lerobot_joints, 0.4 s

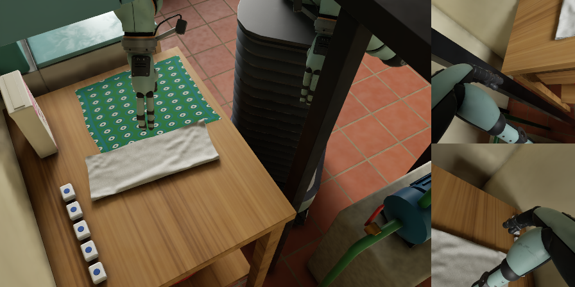R joints 38 73 -41 126 68 -74 69, 451 -247 169, 0 0 -100, 97 26 0, 81, tips 13 -10 103, 18 88 105, 3 89 105. L joints 8 5 -53 143 88 153 154, 276 51 145, 0 0 -100, -100 0 0, 81, tips 13 10 103, 18 -89 104, 3 -89 105. Torso joints 259. Camera 904 21 783, -54 -16 -83, -28 96 0
{"right_j1.pos": 37.8, "right_j2.pos": 73.2, "right_j3.pos": -40.7, "right_j4.pos": 126.0, "right_j5.pos": 67.9, "right_j6.pos": -73.6, "right_j7.pos": 69.0, "right_grip.pos": 100, "right_thumb_x.pos": 12.7, "right_thumb_y.pos": -10.5, "right_thumb_z.pos": 103.2, "right_index_x.pos": 17.7, "right_index_y.pos": 88.2, "right_index_z.pos": 104.5, "right_middle_x.pos": 3.2, "right_middle_y.pos": 89.3, "right_middle_z.pos": 105.5, "left_j1.pos": 8.2, "left_j2.pos": 5.2, "left_j3.pos": -52.7, "left_j4.pos": 142.8, "left_j5.pos": 87.7, "left_j6.pos": 152.6, "left_j7.pos": 154.3, "left_grip.pos": 100, "left_thumb_x.pos": 12.7, "left_thumb_y.pos": 10.3, "left_thumb_z.pos": 103.3, "left_index_x.pos": 17.8, "left_index_y.pos": -89.0, "left_index_z.pos": 104.3, "left_middle_x.pos": 3.4, "left_middle_y.pos": -89.5, "left_middle_z.pos": 105.3, "t1.pos": 258.7}

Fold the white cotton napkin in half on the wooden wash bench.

{"done": true}
